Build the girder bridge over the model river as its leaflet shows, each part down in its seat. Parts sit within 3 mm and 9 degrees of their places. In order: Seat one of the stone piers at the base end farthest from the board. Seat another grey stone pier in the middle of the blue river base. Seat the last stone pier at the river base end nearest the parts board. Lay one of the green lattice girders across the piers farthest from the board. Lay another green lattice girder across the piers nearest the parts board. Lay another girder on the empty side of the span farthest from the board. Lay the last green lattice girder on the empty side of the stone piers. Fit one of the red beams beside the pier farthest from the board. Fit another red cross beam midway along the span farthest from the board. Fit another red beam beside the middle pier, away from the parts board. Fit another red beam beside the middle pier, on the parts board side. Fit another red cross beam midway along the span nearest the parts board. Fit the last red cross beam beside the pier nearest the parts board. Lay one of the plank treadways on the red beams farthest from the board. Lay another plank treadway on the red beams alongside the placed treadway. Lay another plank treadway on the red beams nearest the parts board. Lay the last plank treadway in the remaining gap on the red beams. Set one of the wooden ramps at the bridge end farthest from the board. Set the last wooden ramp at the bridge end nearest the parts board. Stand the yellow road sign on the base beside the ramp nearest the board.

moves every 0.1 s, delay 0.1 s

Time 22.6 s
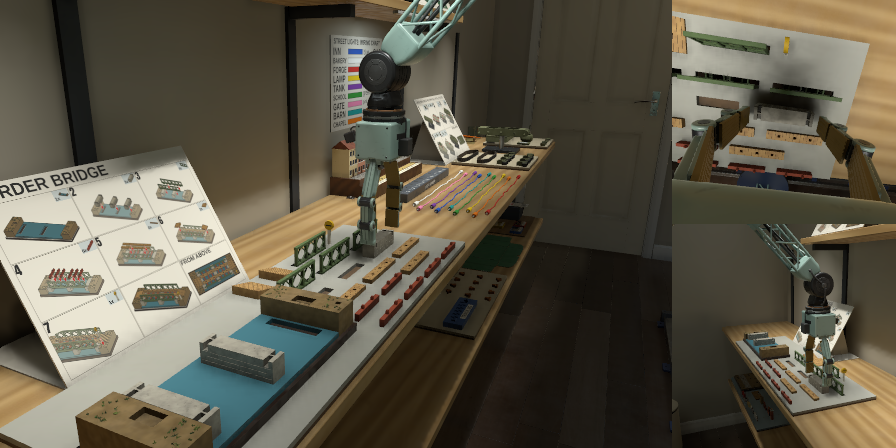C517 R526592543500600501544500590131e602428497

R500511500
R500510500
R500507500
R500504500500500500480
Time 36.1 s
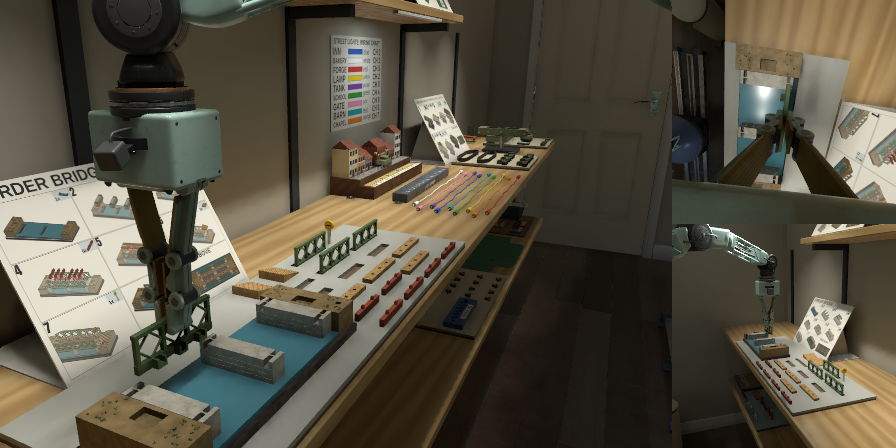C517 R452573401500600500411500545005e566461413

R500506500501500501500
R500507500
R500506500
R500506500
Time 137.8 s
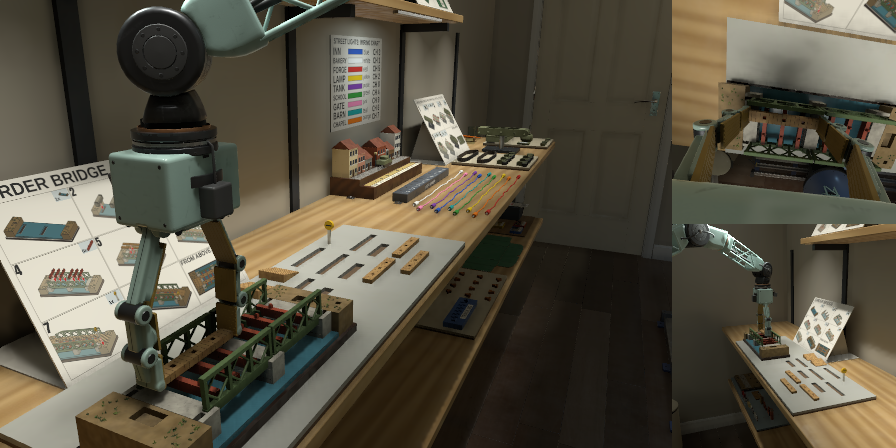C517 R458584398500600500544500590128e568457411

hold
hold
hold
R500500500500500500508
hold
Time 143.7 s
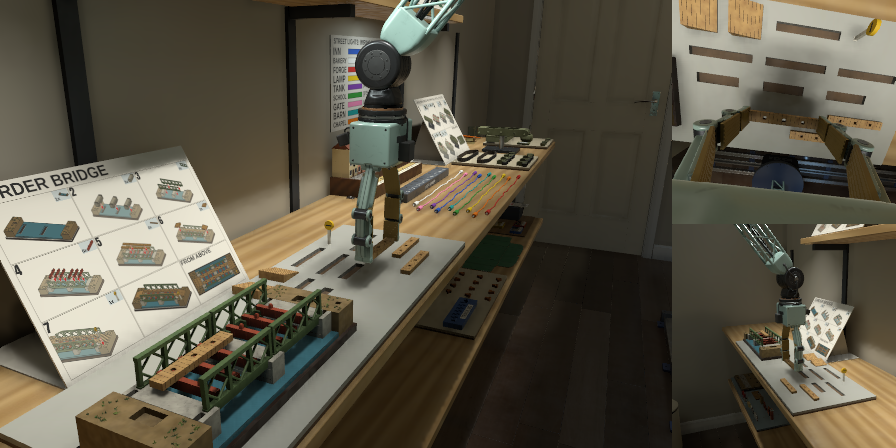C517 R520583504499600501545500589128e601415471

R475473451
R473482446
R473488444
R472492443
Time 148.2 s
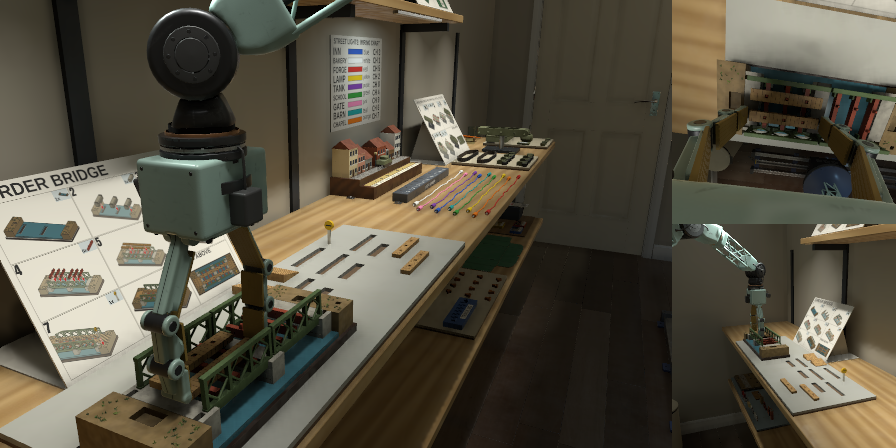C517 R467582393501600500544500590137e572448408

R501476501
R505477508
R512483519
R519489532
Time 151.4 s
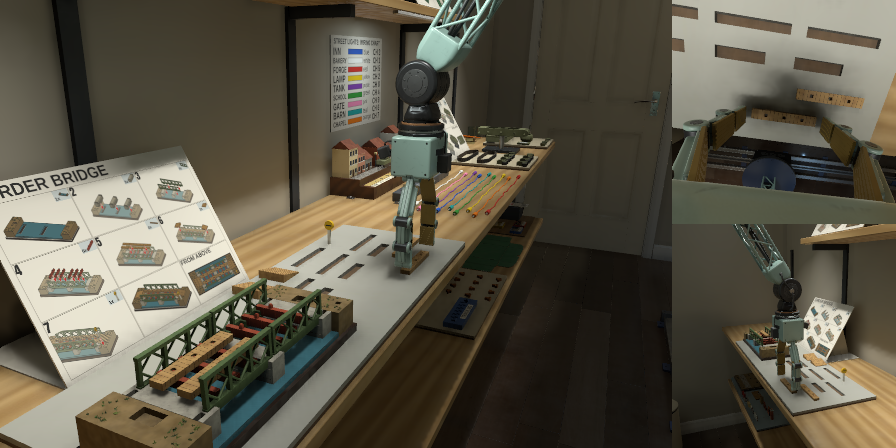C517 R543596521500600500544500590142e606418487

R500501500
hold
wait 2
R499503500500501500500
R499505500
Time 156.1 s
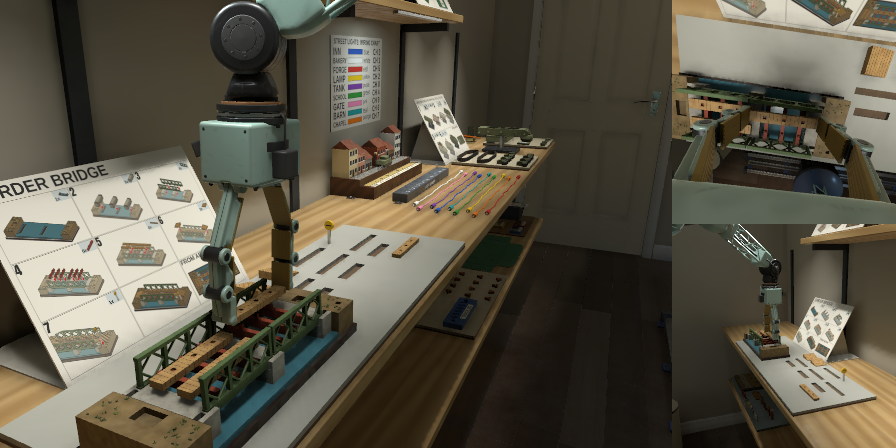C517 R473579427498600496544504590129e577437430

R500506500
R500506500
R500506500
R500505500
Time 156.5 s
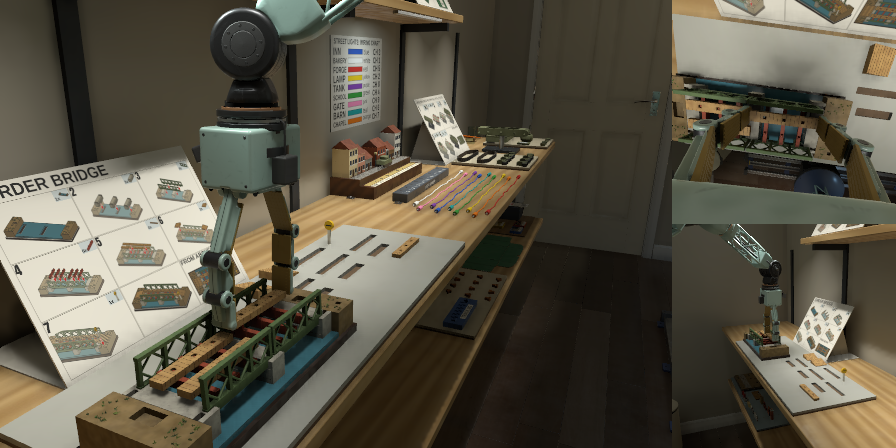C517 R473581427498600496545504589129e577438430

R500504500
R500503500
hold
hold
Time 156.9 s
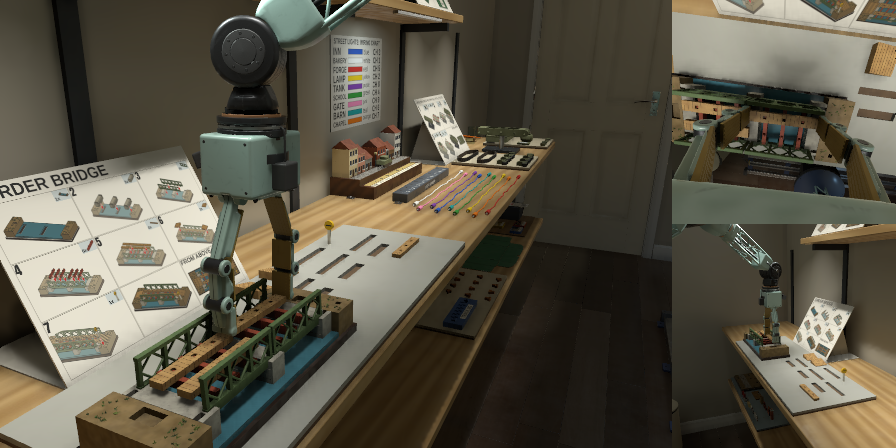C517 R473583427498600496545504589129e576439430

hold
hold
R500500500500500500510
R500500500501500500508
hold
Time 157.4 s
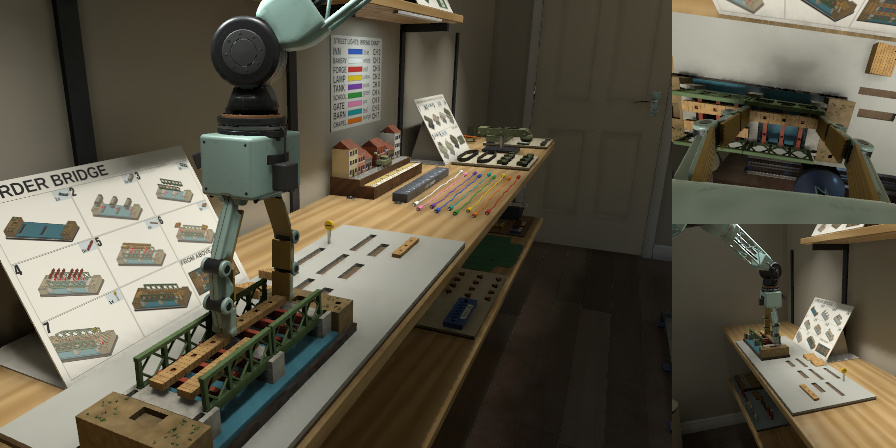C517 R473583427498600496545504589129e576439430

hold
hold
hold
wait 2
R500494500
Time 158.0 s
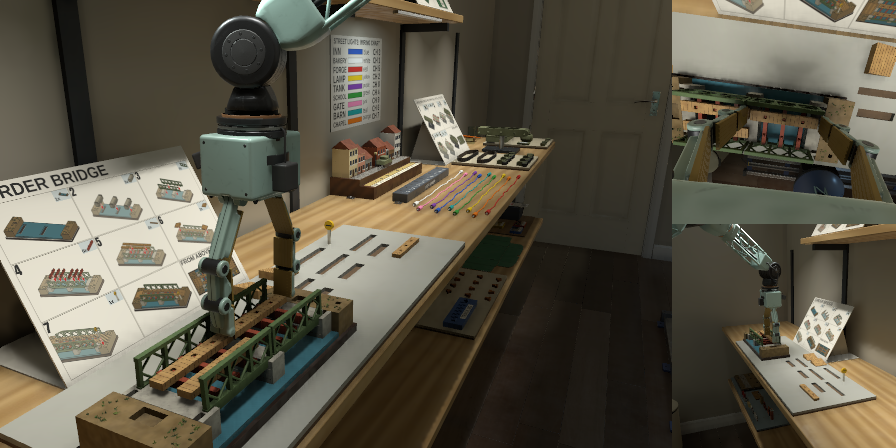C517 R473583427498600497545503589137e576439429

R500488500
R502481502
R504479506
R510481517
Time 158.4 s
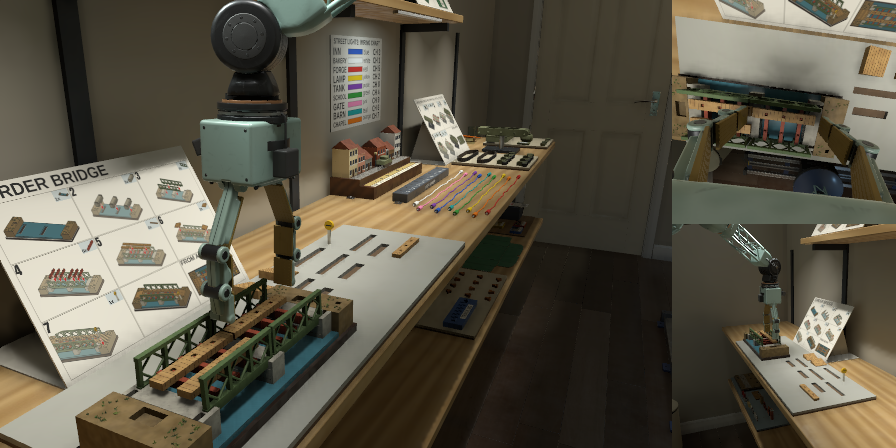C517 R474576428498600497545503589137e579434430

R516486529
R524492541
R529494549500500499503
R531496553
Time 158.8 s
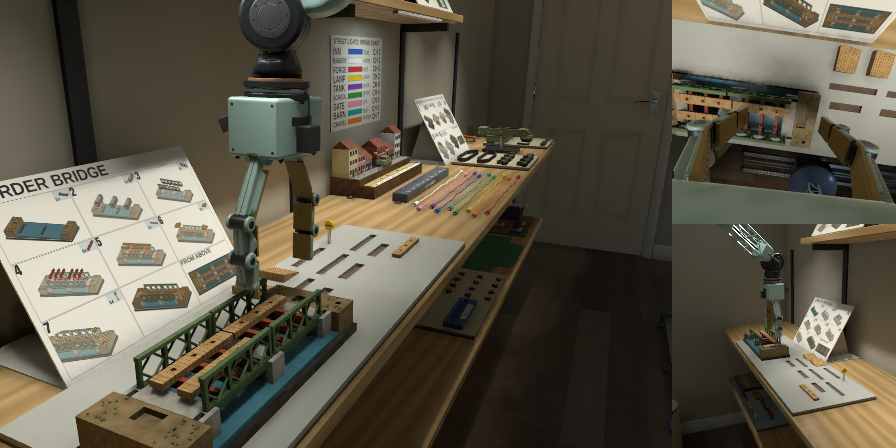C517 R481572442497600497545504589137e583428436

R531498553501500499505
R531499554
R532498554
R531500554
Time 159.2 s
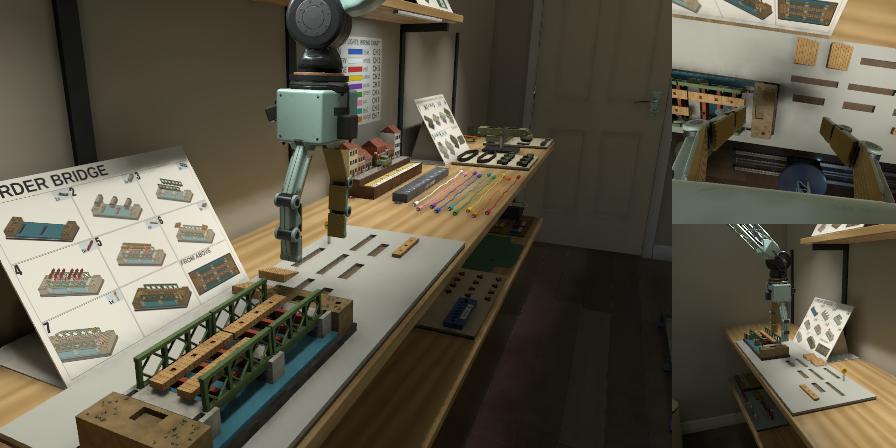C517 R496571468497600497545504589142e593418452

R531500554
R531500553502500498500
R532500553
R531499553
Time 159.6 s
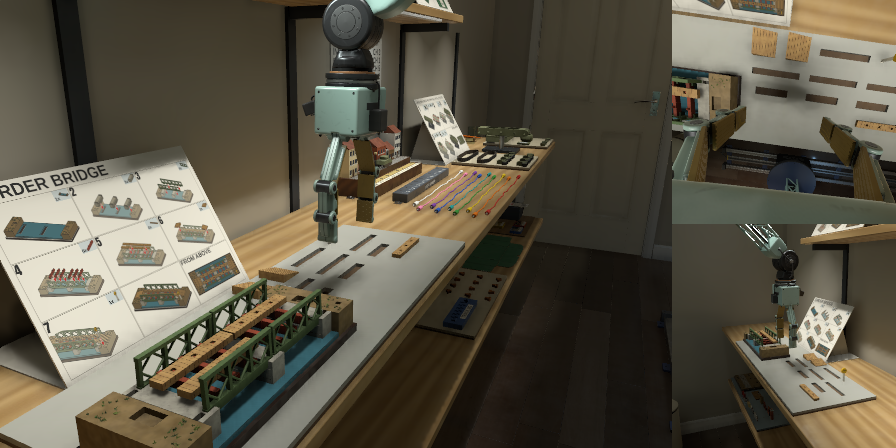C517 R510571491498600498545503589142e600414465

R531500554
R531502553
R531504553502500498500
R531507553
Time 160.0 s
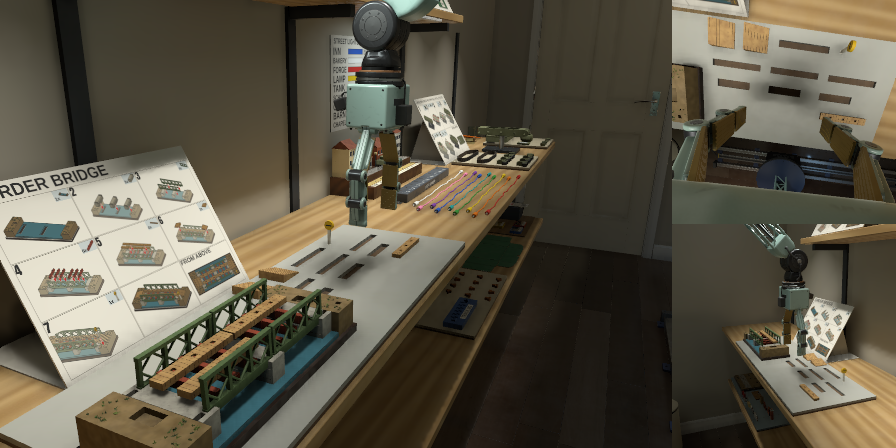C517 R521572511498600498545503589142e606412475

R531511552
R530518551
R527525547502500499500
R522533538
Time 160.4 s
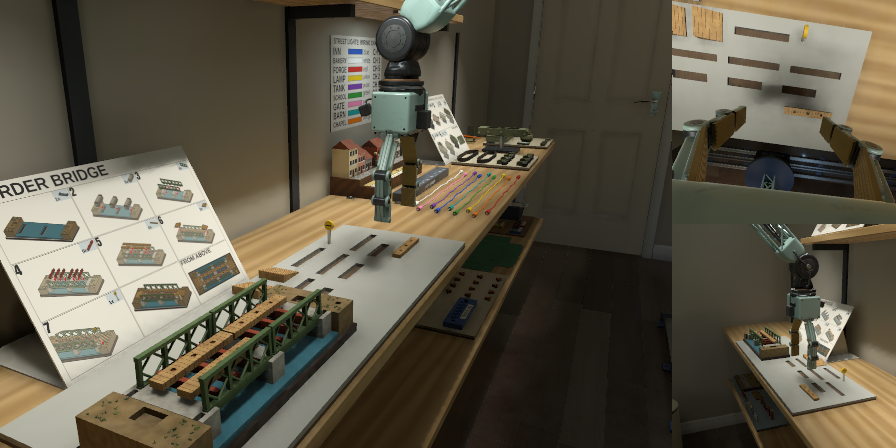C517 R536579536499600498544502590142e611415492

R516537528
R509534517
R504527508
R501517502
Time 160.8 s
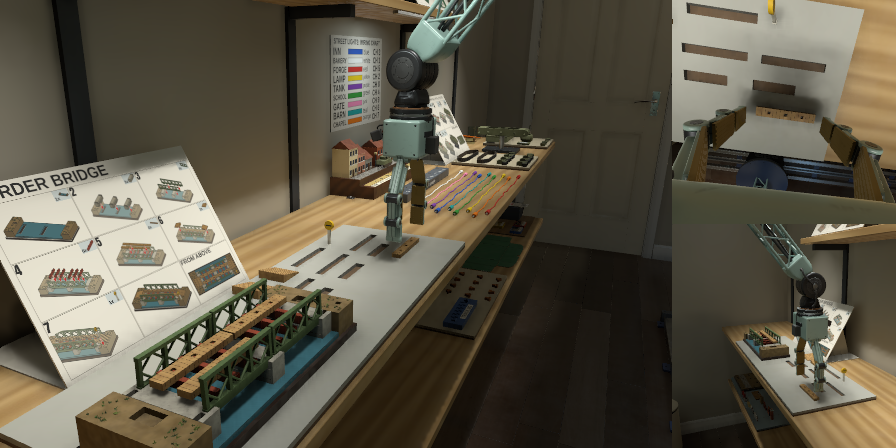C517 R541593545500600498545502590142e609423501

R500511500
R500506499
hold
R500502500
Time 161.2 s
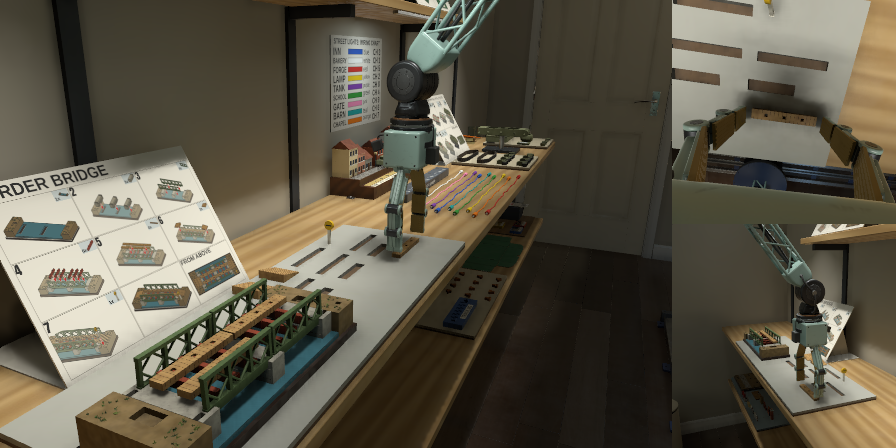C517 R541596545500600500545500590142e607425501

hold
hold
hold
R499503500
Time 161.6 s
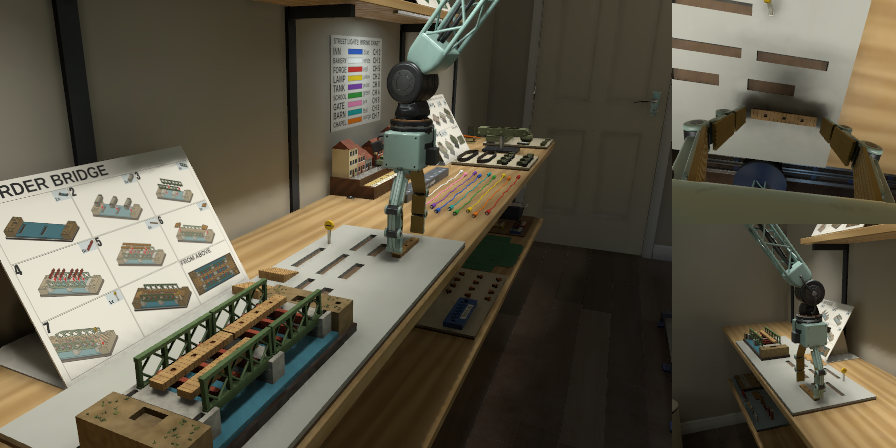C517 R541596545500600500545500590142e607425501

R499505500
R500505500
R500503500501500500500
R500502500
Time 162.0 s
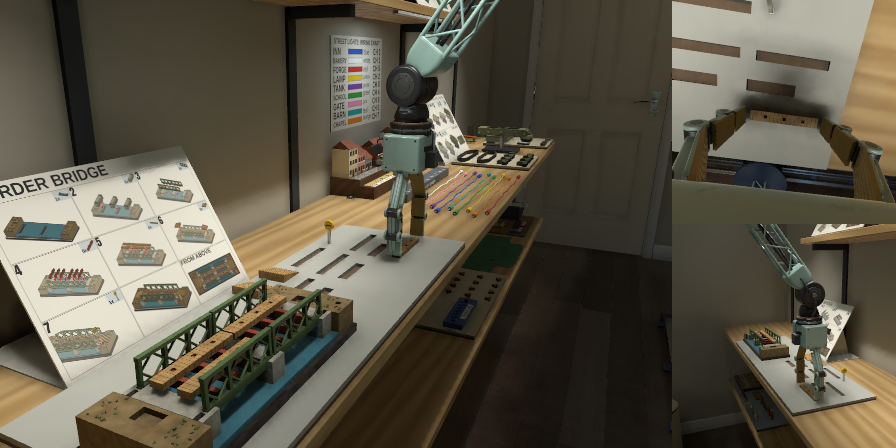C517 R540598545500600500545500590142e607426501

R500503500500500500484
hold
hold
hold
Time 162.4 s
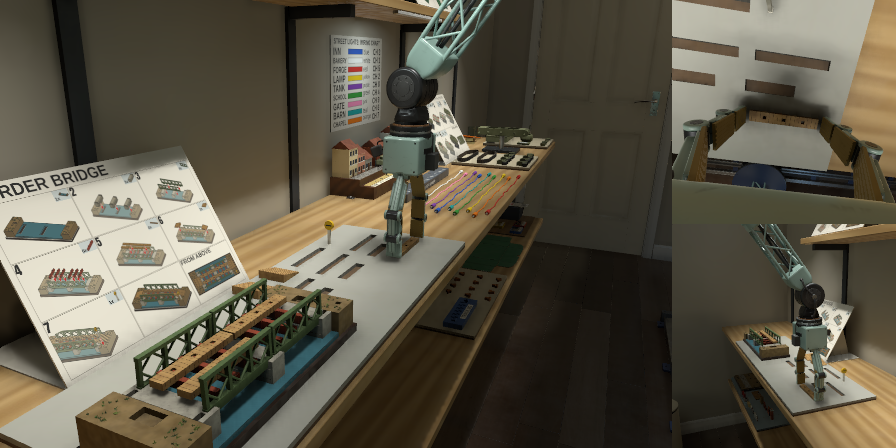C517 R540599545500600500545500590142e606426501

hold
hold
hold
hold
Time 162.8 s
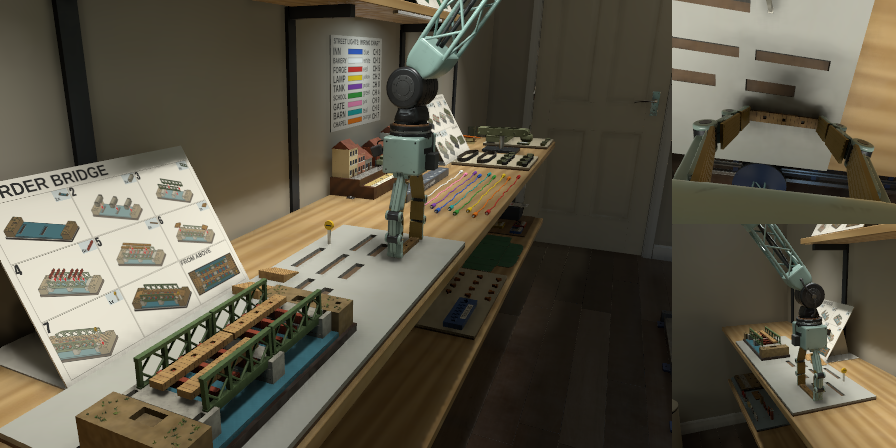C517 R540599545500600500545500590129e606426501

R500499500
R500494500
R500488499
R499477497
R496468493
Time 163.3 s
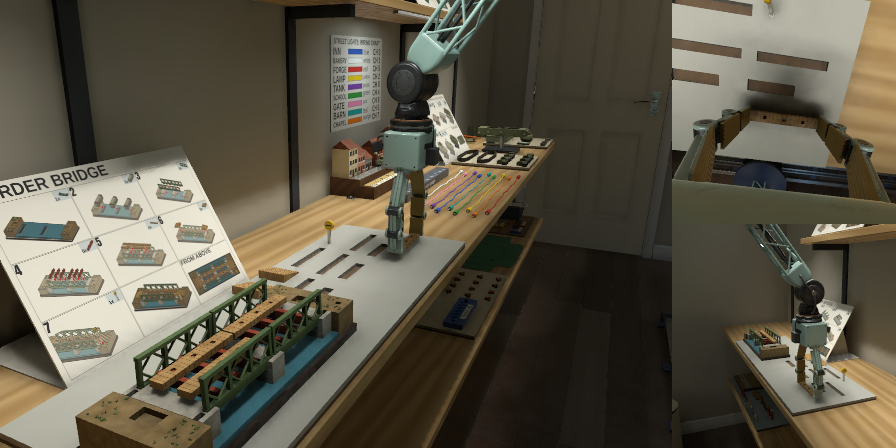C517 R541595545500600500545500590129e607425501

R492460484
R486458473
R481464461
R477472454
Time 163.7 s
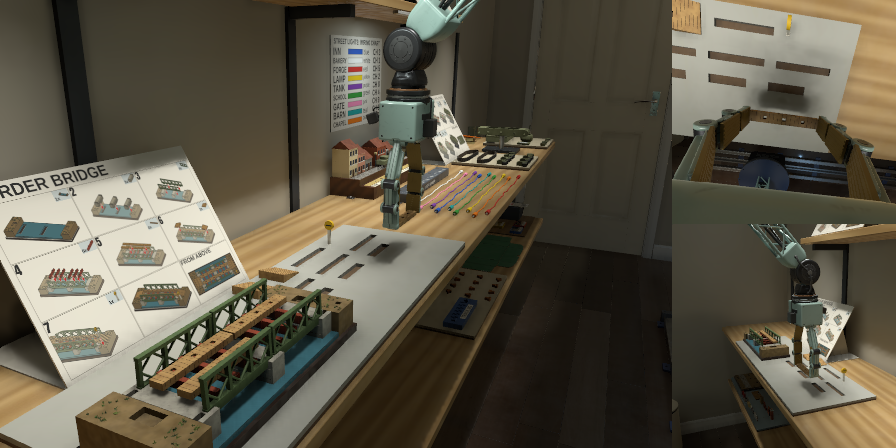C517 R535577533499600501545500589129e611413489

R475480449499500499500
R474485447
R473490445498500500500
R472495446
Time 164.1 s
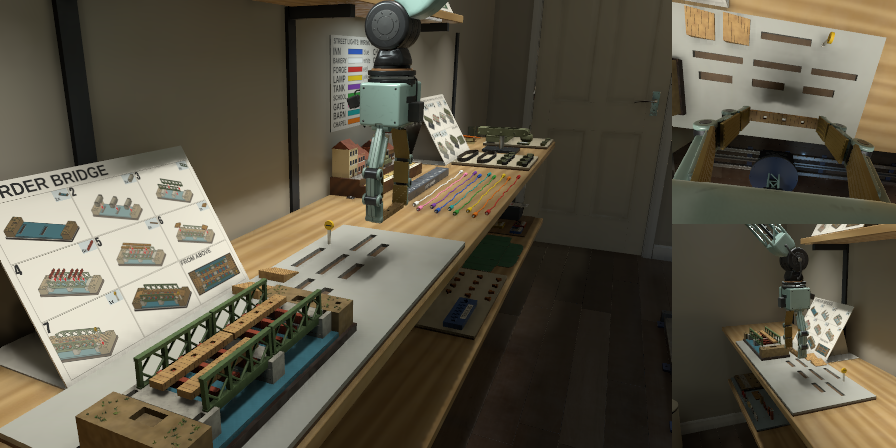C517 R526570514500600501545499589129e609410478

R472498446
R473500445498500501500
R473500444
R473500445498500501500
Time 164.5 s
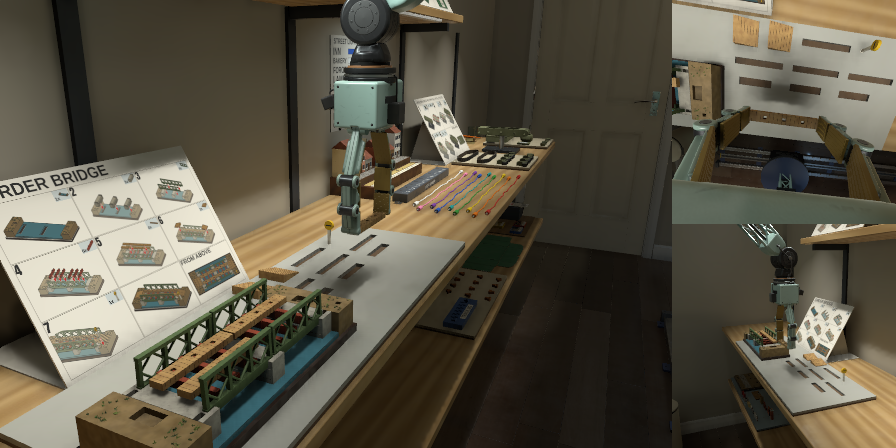C517 R513569487500600500545500589129e602411461

R472500445
R473501445498500501500
R473500445
R473501445497500501500
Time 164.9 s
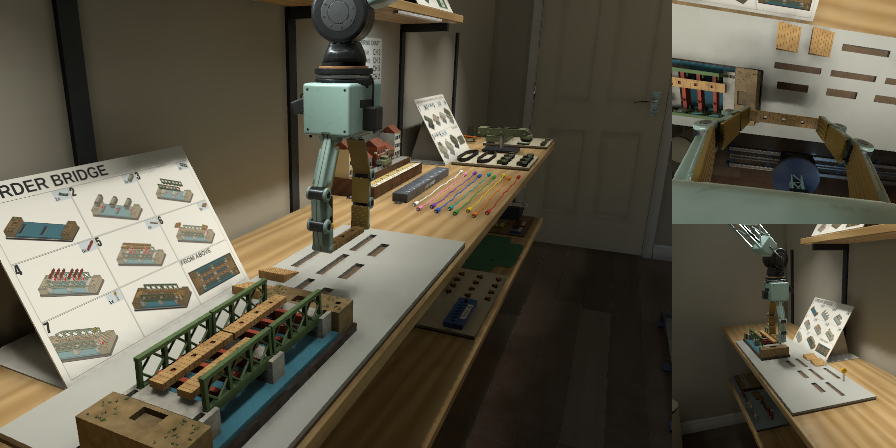C517 R503569466500600500545501589129e597413451

R473501445
R473502445
R473504445
R474506448498499502500
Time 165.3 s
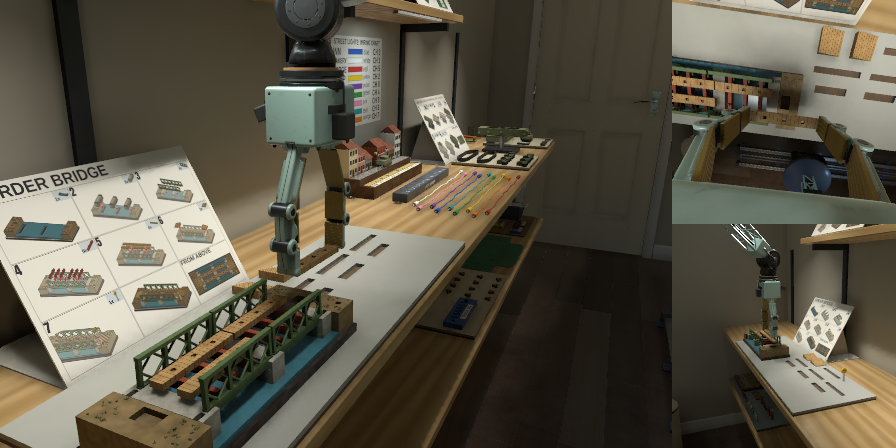C517 R491569442500600498545502589129e590419439

R478508456
R483510466
R489514479
R495517491
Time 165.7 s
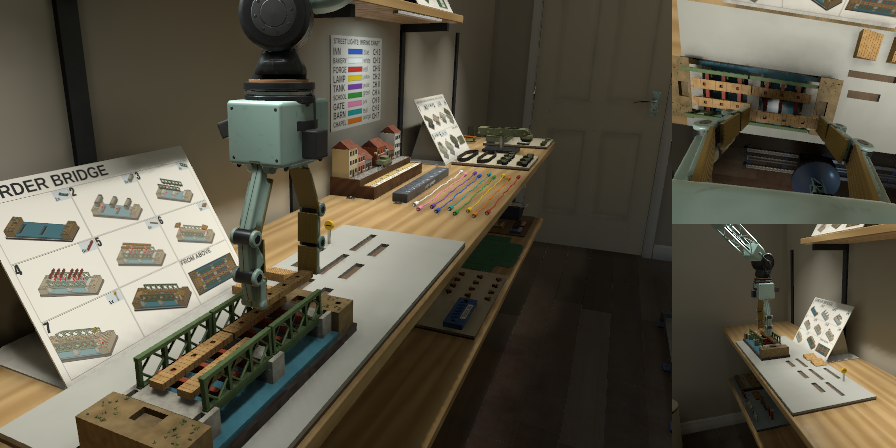C517 R483573424499600498544502590129e584426428

R498514498
R500509500
R500505500
R500503501
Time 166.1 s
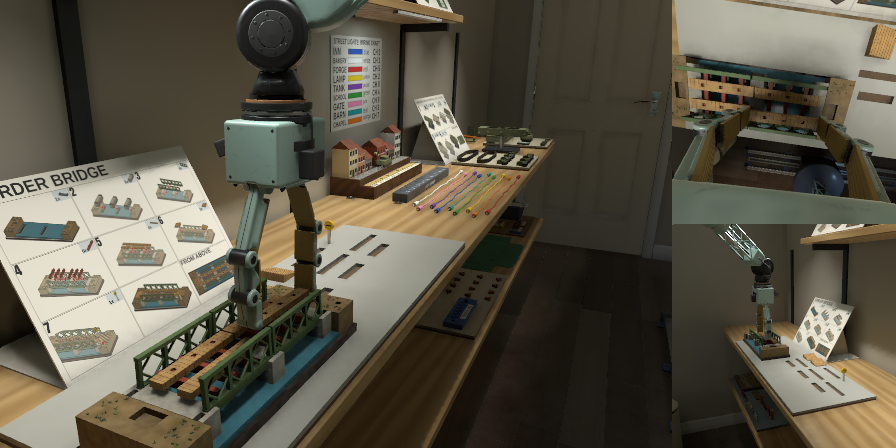C517 R482578423499600497545504589129e582429427

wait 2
R500500500
hold
R500501500
R500502500
